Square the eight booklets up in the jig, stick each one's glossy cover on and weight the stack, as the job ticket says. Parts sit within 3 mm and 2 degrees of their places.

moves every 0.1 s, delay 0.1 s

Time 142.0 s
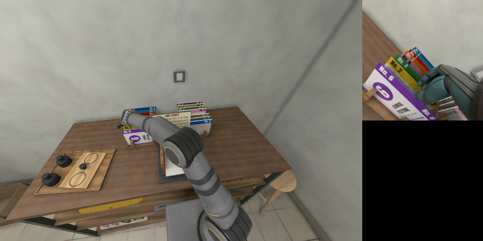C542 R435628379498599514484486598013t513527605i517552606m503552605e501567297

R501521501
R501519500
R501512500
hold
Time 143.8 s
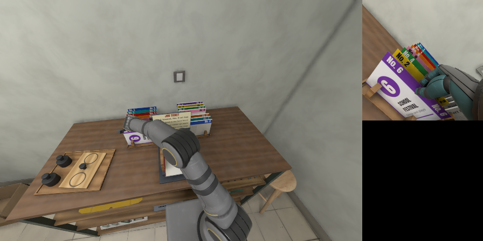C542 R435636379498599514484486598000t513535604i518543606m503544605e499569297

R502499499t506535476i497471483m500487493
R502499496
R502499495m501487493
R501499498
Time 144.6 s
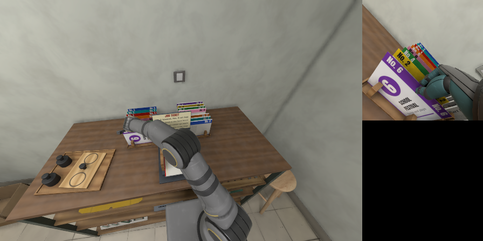C542 R435636378498599514484486598000t513536604i518543606m504543604e499568297

hold
Rt504529484i498478488m501491495
Rt501510496i499492497m500497498
Rt500499500i500501500m499500500
Rt500499500m498501500
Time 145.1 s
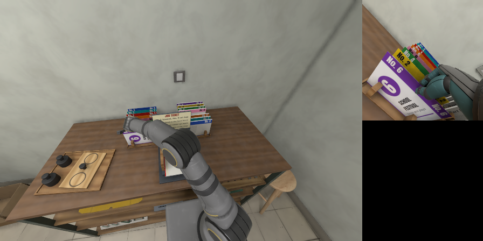C542 R435636378498599514484486598000t513535604i517543606m505544605e499569297

Rt500499500i500502500m500502500
Rt500499499i500502500m500503500
Rt500495500i500507500m500506500
Rt500493500i500509499m500506500
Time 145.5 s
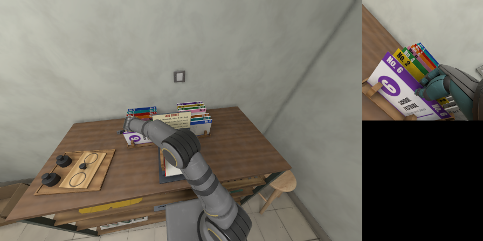C542 R435636378498599514484486598000t513533604i518545606m504546605e499569297

Rt500495500i500506499
hold
R501498500
R501490500
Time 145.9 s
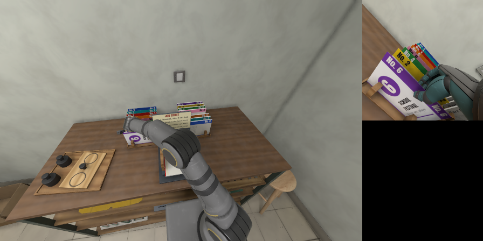C542 R435636378498599514484486598012t513527604i518552605m504552605e499569297

R501481500
R501472500t500500501
R501469500
R501476502i500499500
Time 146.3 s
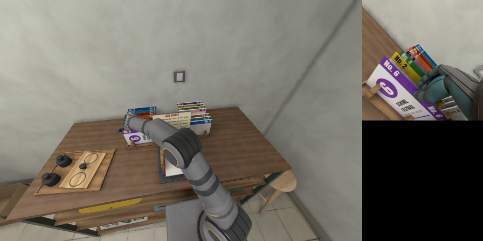C542 R435631378498599514484486598013t513527604i518552605m504552605e500567296

R501485503
R501494503
hold
hold
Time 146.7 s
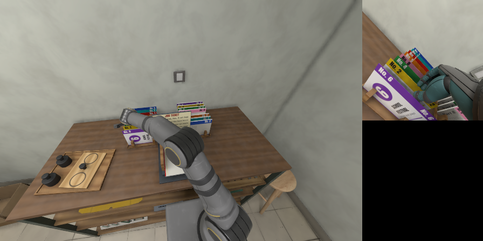C542 R435625378498599514484486598012t513527605i518552605m504552605e501567296

hold
R501507501
R501514501
R501520501
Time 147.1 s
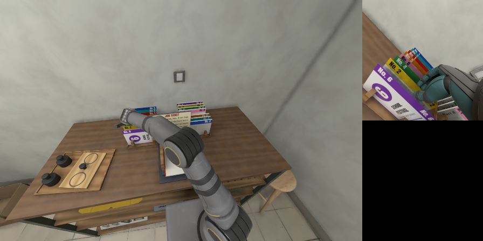C542 R435626379498599514484486598012t513527605i518551605m504552605e501567296

R501522500
R501522500
R501519500
R501513500
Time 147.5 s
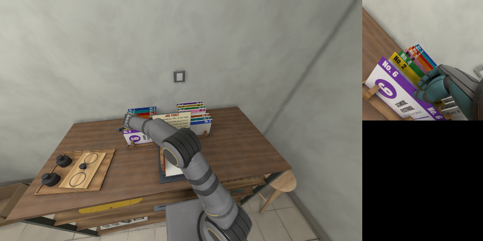C542 R435633379498599514484486598012t513527605i518551605m504552605e500568297

hold
hold
hold
hold
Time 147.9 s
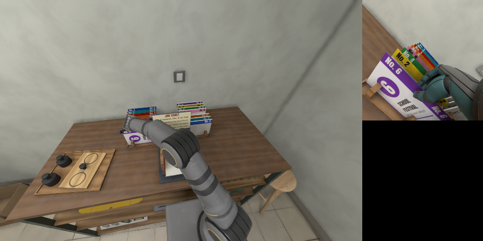C542 R435636379498599514484486598012t513527605i518551605m504552605e499569297

Rt500504500i500499501m500498501
Rt500506500i500497501m500496501
Ri500496500m500495500
Rt500506500i500493500m500494500
R501499500t500505500i500493500m500494500
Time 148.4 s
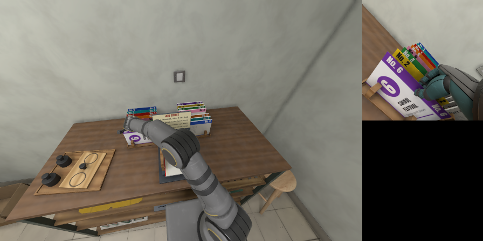C542 R435636379498599514484486598003t513532605i518548606m504548605e499569297

R501499497i500494500m500495500
R502499495t501516493i499490495m500495497
R502500497t504530483i498482490m501491494
R501499500t506539472i498476483m501488491
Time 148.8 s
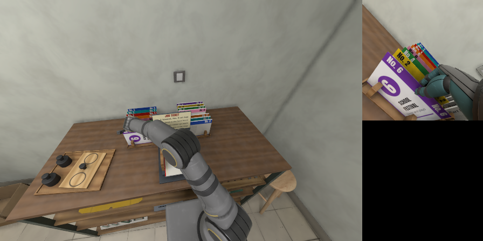C542 R435636378498599514484486598000t513535605i517544606m503544606e499569297

Rt506537474
Ri497474484m500486491
R501499501t506535476
hold
